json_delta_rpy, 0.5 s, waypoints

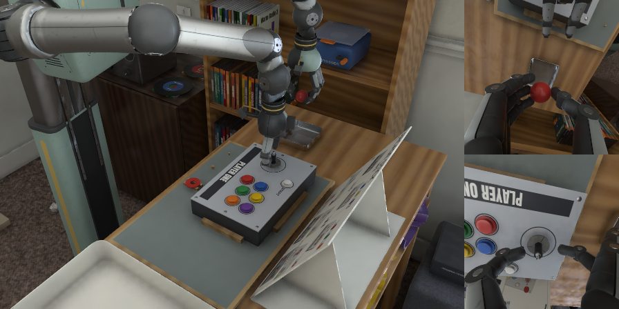R 591 15 95, -1 4 -100, -7 100 4, 48, tips 0 -34 130, 23 101 130, 0 32 131, -23 103 129. L 606 214 180, 1 0 -100, -100 -3 -1, 30, tips 0 23 145, 23 -19 146, 0 -25 147, -23 -19 146. Base. Camera 911 -903 819, -34 72 -60, 91 41 -2

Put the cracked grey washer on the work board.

{"right": {"position": {"x": 5.7, "y": -4.5, "z": -22.7}, "rotation": {"roll": 0.0, "pitch": -0.1, "yaw": 0.0}, "thumb": {"thumb_x": 0.0, "thumb_y": -0.1, "thumb_z": -0.1}, "index": {"index_x": 0.0, "index_y": 1.4, "index_z": -1.5}, "middle": {"middle_x": 0.0, "middle_y": 0.8, "middle_z": 0.0}, "ring": {"ring_x": 0.0, "ring_y": 0.1, "ring_z": -0.1}}, "left": {"position": {"x": 0.2, "y": 0.1, "z": 0.0}, "rotation": {"roll": 0.1, "pitch": 0.0, "yaw": 0.0}, "grip": 0.12, "thumb": {"thumb_x": 0.0, "thumb_y": -3.4, "thumb_z": -0.4}, "index": {"index_x": 0.0, "index_y": -0.2, "index_z": 0.1}, "middle": {"middle_x": 0.0, "middle_y": 6.3, "middle_z": -1.9}, "ring": {"ring_x": 0.0, "ring_y": 0.4, "ring_z": 0.0}}}
